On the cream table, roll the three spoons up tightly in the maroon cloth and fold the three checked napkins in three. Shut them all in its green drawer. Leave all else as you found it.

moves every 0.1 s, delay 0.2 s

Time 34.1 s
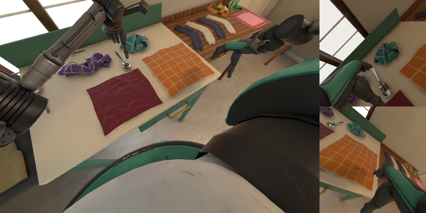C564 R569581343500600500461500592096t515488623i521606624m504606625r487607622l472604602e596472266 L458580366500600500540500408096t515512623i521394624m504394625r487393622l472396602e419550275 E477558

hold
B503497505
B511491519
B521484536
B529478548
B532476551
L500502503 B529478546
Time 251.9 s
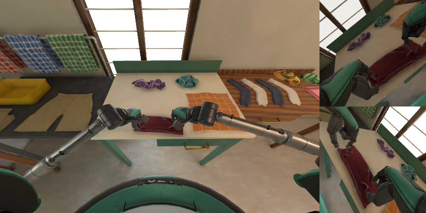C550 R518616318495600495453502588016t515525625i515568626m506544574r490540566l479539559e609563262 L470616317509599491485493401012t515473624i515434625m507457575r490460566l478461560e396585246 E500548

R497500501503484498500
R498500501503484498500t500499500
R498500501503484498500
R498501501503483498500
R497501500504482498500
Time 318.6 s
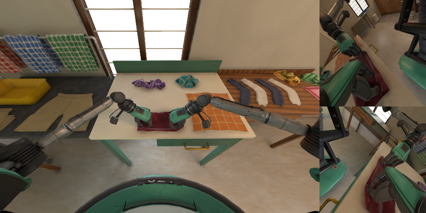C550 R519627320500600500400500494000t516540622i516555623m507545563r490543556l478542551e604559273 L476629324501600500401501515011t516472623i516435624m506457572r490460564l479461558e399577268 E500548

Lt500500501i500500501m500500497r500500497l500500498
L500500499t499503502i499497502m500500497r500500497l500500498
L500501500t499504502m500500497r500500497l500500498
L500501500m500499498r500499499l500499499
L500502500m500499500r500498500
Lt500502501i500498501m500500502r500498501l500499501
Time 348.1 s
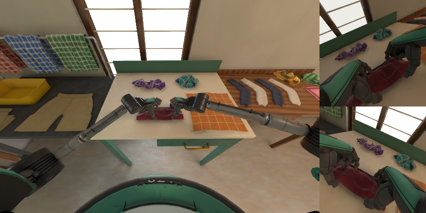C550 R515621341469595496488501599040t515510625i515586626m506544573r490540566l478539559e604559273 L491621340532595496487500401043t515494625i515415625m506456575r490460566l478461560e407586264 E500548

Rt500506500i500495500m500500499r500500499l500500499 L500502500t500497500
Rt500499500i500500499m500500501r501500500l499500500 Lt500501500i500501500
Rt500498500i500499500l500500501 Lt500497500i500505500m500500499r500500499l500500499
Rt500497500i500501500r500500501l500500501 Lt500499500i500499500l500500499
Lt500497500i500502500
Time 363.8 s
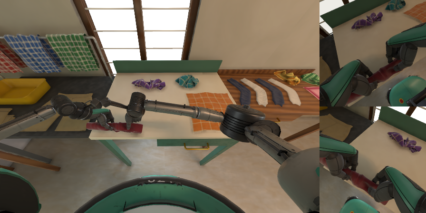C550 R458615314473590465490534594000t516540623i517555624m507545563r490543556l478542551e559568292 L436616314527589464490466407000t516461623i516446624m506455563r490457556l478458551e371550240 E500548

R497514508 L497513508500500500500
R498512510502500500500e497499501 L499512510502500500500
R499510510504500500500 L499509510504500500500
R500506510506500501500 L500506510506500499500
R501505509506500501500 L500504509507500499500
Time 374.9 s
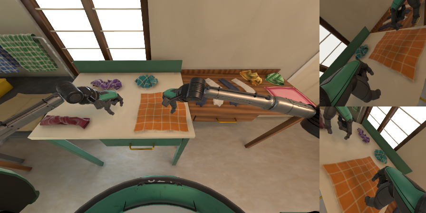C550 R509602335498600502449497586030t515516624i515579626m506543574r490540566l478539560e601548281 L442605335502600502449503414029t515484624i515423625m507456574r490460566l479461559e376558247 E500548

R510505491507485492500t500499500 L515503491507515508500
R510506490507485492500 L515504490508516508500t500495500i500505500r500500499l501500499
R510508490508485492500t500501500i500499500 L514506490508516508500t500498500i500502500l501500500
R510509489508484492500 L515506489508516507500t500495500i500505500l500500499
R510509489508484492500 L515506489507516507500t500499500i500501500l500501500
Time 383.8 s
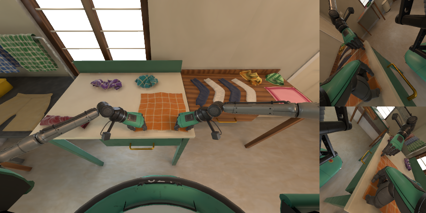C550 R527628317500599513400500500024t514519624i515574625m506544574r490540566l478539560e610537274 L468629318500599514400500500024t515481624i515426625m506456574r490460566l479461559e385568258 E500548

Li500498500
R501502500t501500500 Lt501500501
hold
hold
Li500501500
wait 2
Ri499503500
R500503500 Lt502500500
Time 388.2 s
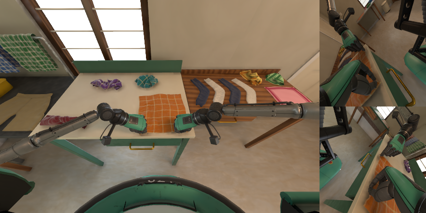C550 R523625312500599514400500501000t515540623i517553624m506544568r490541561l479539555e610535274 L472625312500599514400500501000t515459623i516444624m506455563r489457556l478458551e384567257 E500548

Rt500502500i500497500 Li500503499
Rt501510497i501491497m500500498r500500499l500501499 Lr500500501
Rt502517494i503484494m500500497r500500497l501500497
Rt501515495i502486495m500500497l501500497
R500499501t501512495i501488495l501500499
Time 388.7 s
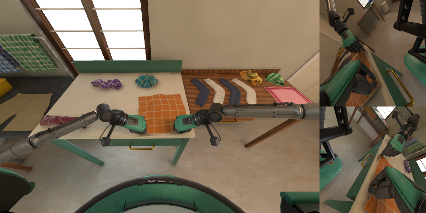C550 R523625311500599514400500501000t515542625i517552626m506543573r490540565l479539559e611535273 L472625311500599513400500501000t515459623i516445624m506455564r490457556l478458551e383567256 E500548

R501498503499500500500t501503498i500496498m500500501r500500501l500500501
R503497506497500500500t501496499i500503499m500500502r500500502
R503497508496500500500t500488500i499512500m500500503r500500502l500500502
R503499509496500500500t500493500i499506500r500500502
R503500510495500500500t500491501i499509501
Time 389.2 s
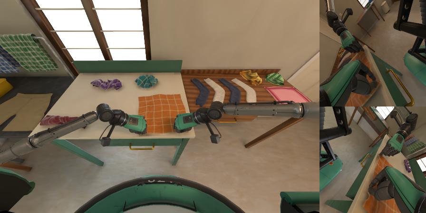C550 R524625313500599511400500501000t515540624i517554625m506543573r490540564l479539558e611535274 L472625311500599514400500501000t515459623i516445624m506455564r490457557l478458551e383567256 E500548

R504500511494500500500l500500501
R505502511493500500500t500491500i499510500
R504504509495500500500t500496500i499504500
R502505505497500500500t500492500i499508500
R500506501t501489500i500511500
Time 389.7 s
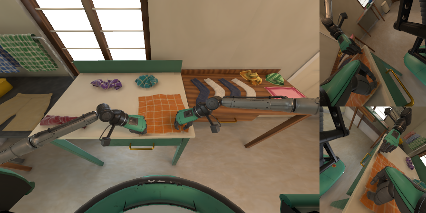C550 R526625318500600502400500501012t515528624i515567626m506543575r490540566l479539560e609537276 L472625311500599514400500501000t515459623i516445624m506455564r490457557l478458551e383567256 E500548

R500506500t500490500
R500505500t500494500
R500503500
hold
Ri500499500
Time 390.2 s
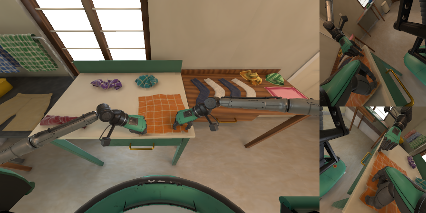C550 R526628318500600500400500501029t515516624i515578626m506543575r490540566l479539560e607538277 L472625311500599514400500501000t515459623i516445624m506455564r490457557l478458551e383567256 E500548

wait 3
R500500498
R500500496
R501500495
R501500495
hold
hold
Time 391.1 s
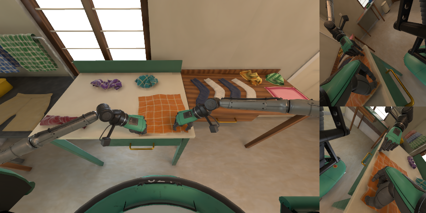C550 R526628317500600500400500501030t515516624i515578626m506543575r490540566l479539560e608539277 L472625311500599513400500501000t515459623i516445624m506455564r490457557l478458551e383567256 E500548

hold
hold
R500501500
R500502499
R500503499
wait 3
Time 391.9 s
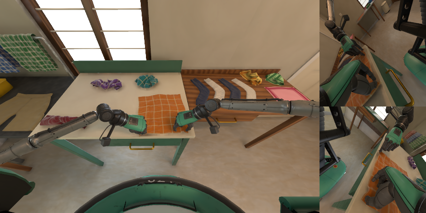C550 R526628317500600500400500501029t515516624i515577626m506543575r490540566l479539560e608539276 L472625311500599514400500501000t515459623i516445624m506455564r490457557l478458551e383567256 E500548

R500503500t500503500i500497500
R499503500t501510499i501490499m500500498r500501498l500500498
R499503500t501517497i501484497m500500497r500500497
R499503500t502518496i502482496m500500497l501500497
R499503500t501514497i502486497m500500497r500500497
R498502500i501492499m500500497r500500497l501501497
R498501499t500504500i500494499m500500497r500500497
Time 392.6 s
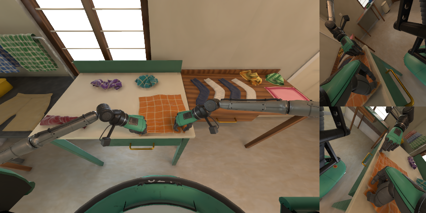C550 R525629317500600500400500501012t515528623i516566624m506543572r490540564l479539558e608539277 L472625311500599514400500501000t515459623i516445624m506455564r490457557l478458551e383567256 E500548

R498502499t500500501i500498500m500500497r500500497l500500498
R498502500m500500497r500500497l500500498
R498502500t499498501i499501501m500500497l500500498
R498503500m500500497r499501498l500501498
R498503500t499498501m500501498
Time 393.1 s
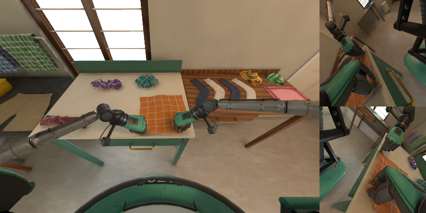C550 R524629317500600500400500501000t516538621i517556622m506543567r491540559l479540554e607539278 L472625311500599514400500501000t515459623i516444624m506455564r490457557l478458551e383567256 E500548

R498502500t500503500i500497500r499502499l500501499
R498502500t500509498i501492498
R497503500t501510497i502491497m500501499l500501499
Rt501509497i502491497r500501499
R498502500
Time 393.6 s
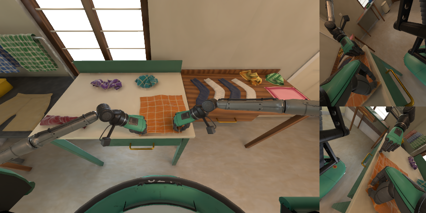C550 R523629317500600500400500501000t516539622i517554623m506544564r490542557l478541552e606539278 L472625311500599514400500501000t515459623i516444624m506455564r490457557l478458551e383567256 E500548

R498502499r500501499
R497503499t501510497i501491497
R497503500
R497502500t501511497
Ri501490496
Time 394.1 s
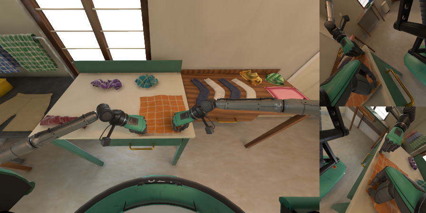C550 R522629317500600500400500501000t516539622i518553623m506545563r490543556l478542551e606539279 L472625311500599514400500501000t515459623i516444624m506455564r490457557l478458551e383567256 E500548

R498503500
Rt501512496
R499502500
hold
hold
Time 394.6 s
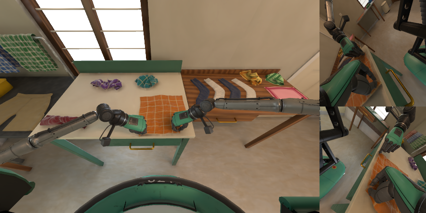C550 R521629317500600500400500501000t515539622i517554624m506545563r490543556l478542551e605539280 L472625311500599514400500501000t515459623i516444624m506455564r490457557l478458551e383567256 E500548

hold
R500498497502500500500 L501499500498500500500
R499495494504499500500 L501499500496500500500
R499492492505499500500 L501499500495499500500
R499491491505500501500 L501499499496499500500
R500493489 L502499496497500500500
R500496486 L502499493498500500500
R500498483 L502499488
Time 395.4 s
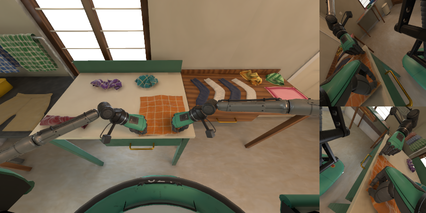C550 R521626314500600506400500500000t515539622i517554624m506545563r490543556l478542551e608537277 L472625311500600508400500500000t515459623i516444624m506455564r490457557l478458551e384567257 E500548

R500499479 L501499484499500500500
R501499477499500500500 L501499479
R502499476e506496492 L501499477499500500500
R502499477498500500500 L501499477
R502498479 L501498479499500500500
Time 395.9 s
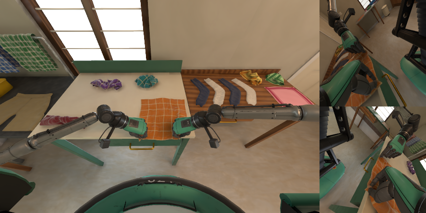C550 R521625305499600507400499500000t515539622i517554624m506545563r490543556l478542551e611536273 L473625304500600506400500500000t515459623i516444624m506455564r490457557l478458551e382566255 E500548

R501498484498500500500 L501498484499500500500
R501498490497500499500 L500497489498500500500
R501494498495500499500 L500492498495500500500
R500488506492500500500 L499488506492500500500
R500484513489500500500 L500484514489500500500
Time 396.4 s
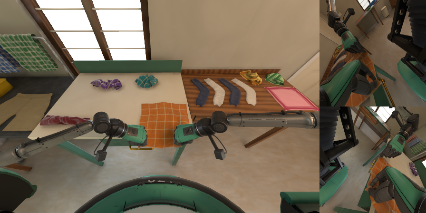C550 R522624296500600504400500501000t515539622i517554624m506545563r490543556l478542551e613535270 L473624295500600504400500500000t515459623i516444624m506455564r490457557l478458551e380564251 E500548

R500482516487500500500 L500483516487500500500
R500484517487500500500 L500484518487500500500
R500487516488500500500 L500487517488500500500
R499490515489500500500 L501490516489500500500
R499492515490500500500 L500491516490500500500
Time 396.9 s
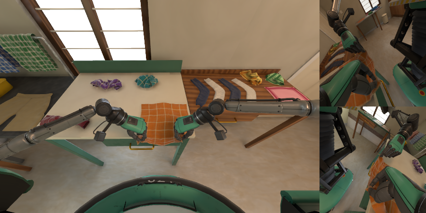C550 R522617300500599485400500501000t515539622i517554624m506545563r490543556l478542551e611534273 L473616300500599485400500500000t515459623i516444624m506455564r490457557l478458551e384566258 E500548

R500494515491500500500 L500493516491500500500
R500495515492500500500 L500495516492500500500
R500496515493500500500e489500512 L500497515493500500500
R500497513493500500500 L500497515493500500500
R500498513494500500500 L500498513494500500500
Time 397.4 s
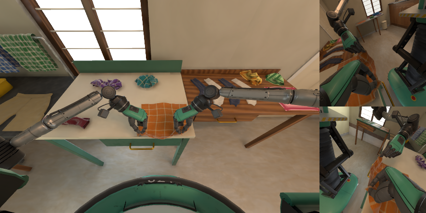C550 R522613308500595469400500500000t515539622i517554624m506545563r490543556l478542551e606535279 L473612307500595468400500500000t515459623i516444624m506455564r490457557l478458551e390568267 E500548

R500499511495500499500 L500498511495500500500
R500499506497500499500 L500499507
R500499502499500500500
hold
hold
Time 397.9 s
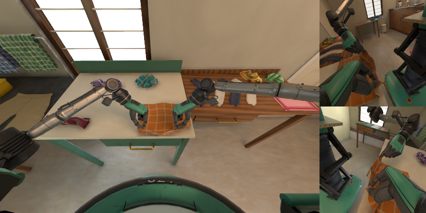C550 R522612313500591459400500500000t515539622i517554624m506545563r490543556l478542551e602536284 L473611313500591459400500500000t515459623i516444624m506455564r490457557l478458551e395569272 E500548

hold
R501501504499500500500 L501501504498500500500
R503501508497500500500 L502501508497500500500
R504501511496500500500 L503502511496500500500
R505502512495500500500 L503502512495500501500
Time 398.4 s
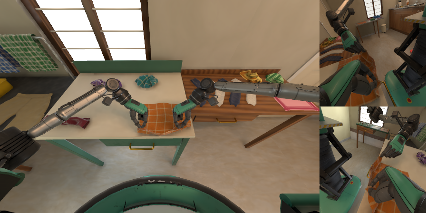C550 R522612314500591459400500500000t515539622i517554624m506545563r490543556l478542551e601536284 L473611314500591459400500500000t515459623i516444624m506455564r490457557l478458551e396569273 E500548

R505503512495500500500 L503503513495500501500
R505503513495500499500 L503504514495500500500
R504504514495500499500 L503505515495500500500
R504505515494500500500 L503505515494501500500
R504506516494500500500e483506510 L503506515494500500500
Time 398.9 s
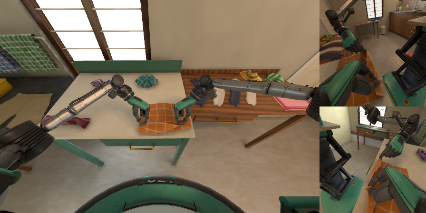C550 R524613319500588452400500500000t515539622i517554624m506545563r490543556l478542551e597539287 L475613320500587451400500500000t515459623i516444624m506455564r490457557l478458551e403570279 E500548

R504506516494500500500e481506511 L503507515494500500500
R504507516494500500500 L502508516495500501500
R503508515494500500500 L502508516495500501500
R503509515494500499500 L502509516495500500500
R502510514495500499500e474519507 L502511515495500500500
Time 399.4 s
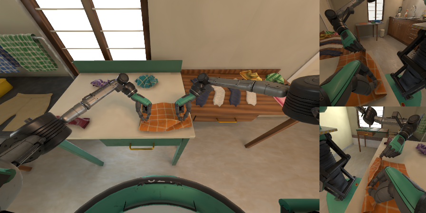C550 R526616327500582443400500500000t515539622i517554624m506545563r490543556l478542551e588543293 L476616327500582442400500500000t515459623i516444624m506455564r490457557l478458551e413570286 E500548

R502511513495500500500e472519506 L502511513495500500500t501496499i501504499
R502511510496500500500 L502510510496500500500r500500499
R501511508497500500500 L501511508497500500500t500497499
R501510506 L500510507
R500509504499500500500 L500510505499500501500
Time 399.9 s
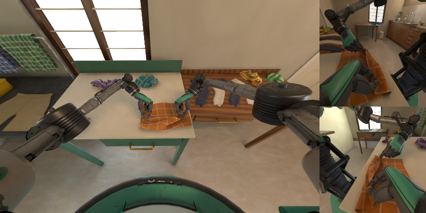C550 R528621334500576435400500500000t515539623i517554624m506545563r490543556l478542551e574551297 L477621334500576435400500500000t516459623i517444624m506455564r490457557l478458551e427567292 E500548

R500508503499500499500 L500508503
R500505501 L500505501
R500502500
hold
hold
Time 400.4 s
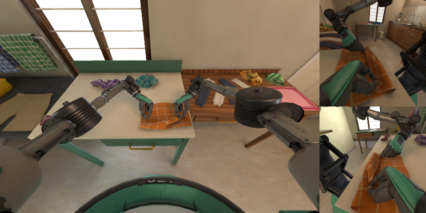C550 R528625336500575433400500501000t515539623i517554624m506545563r490543556l478542551e565556298 L477625336499574433400499500000t516459623i517445624m506455564r490458556l478458551e436564295 E500548

hold
R500497498 L500496498
R500493495 L500493496
R501491493500500501500 L499491494
R501490492e522497495 L500490492499500499500
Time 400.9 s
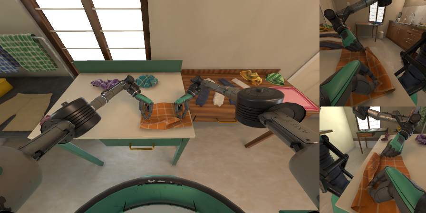C550 R528625335500575433400501501000t515539623i517554624m506545563r490543556l478542551e566555297 L477624336499575433400499500000t516459623i517445624m506455564r490458556l478458551e435565295 E500548

R500489491e521497496 L500489492
R500489490 L500490491
R500490489 L499490490
R500490488 L499490490
R500491486 L499490489
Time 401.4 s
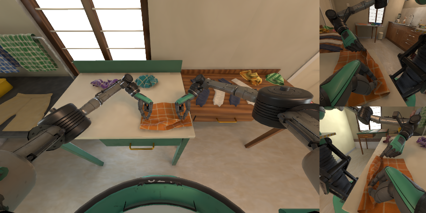C550 R528620331500575433400500500000t515539623i517554624m506545563r490543556l478542551e577552295 L477620332500574433400500501000t516459623i517444624m506455564r490458556l478458551e426567292 E500548

R500491485499500500500 L500491487e483502493
R500491484 L500491485
R500491484 L500492484
R500492483 L500492484
R500492481 L500492483
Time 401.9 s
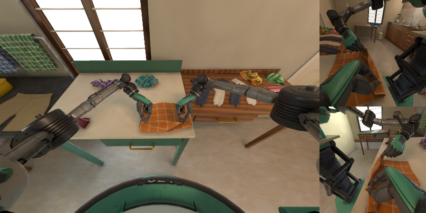C550 R528615324500574433400500500000t515539623i517554624m506545563r490543556l478542551e586549292 L477615325500574433400500501000t516459623i517444624m506455564r490458556l478458551e417569288 E500548

R500493480e517492491 L500493482
R501494480 L500494482
R501496480 L500496482
R500498480 L500497483
R500502480 L500502484
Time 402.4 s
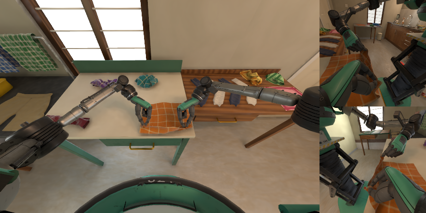C550 R528612315500574433400500500000t515539623i517554624m506545563r490543556l478542551e595546287 L477612318500574433400500501000t516459623i517444624m506455564r490458556l478458551e410571283 E500548

R500506483 L500506487
R500509493 L500509495
R500509504 L499509505
R500509514 L500510514499500500500
R500509519499500500500 L500510518
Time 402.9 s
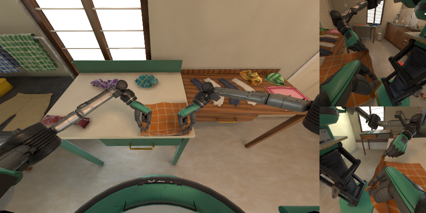C550 R528614307500574433400500500000t515539623i517554624m506545563r490543556l478542551e600546283 L477614311500574433400500500000t516459623i517444624m506455564r490458556l478458551e406573279 E500548

R499510520e482504512 L501510519499500500500
R500510518499500500500 L500509518499500500500
R500509516 L500509515
R500509513499500500500 L500509513
R500509512 L500509512500500500500
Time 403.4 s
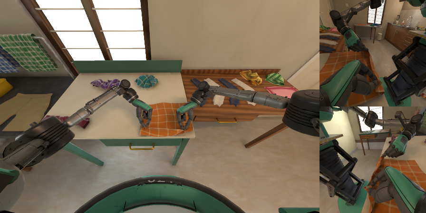C550 R528619316499573431400500500000t515539623i517554624m506545563r490543556l478542551e592549288 L477619320500573431400500500000t516459623i517444624m506455564r490458556l478458551e414573283 E500548

R500508512 L500508511
R500507511500500500500 L500508510499500500500
R500507510 L500507509
R500507508 L500506508
R500506507 L500506506
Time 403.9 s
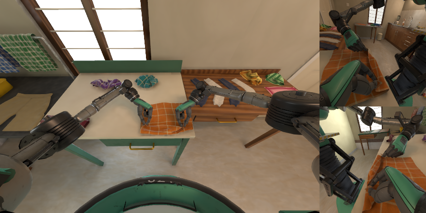C550 R528623322499572431400500501000t515539623i517554624m506545563r490543556l478542551e585553291 L477623326500572430400501500000t516459623i517444624m506455564r490458556l478458551e421572287 E500548

hold
R500501502 L500501501
hold
hold
R500500499499500500500
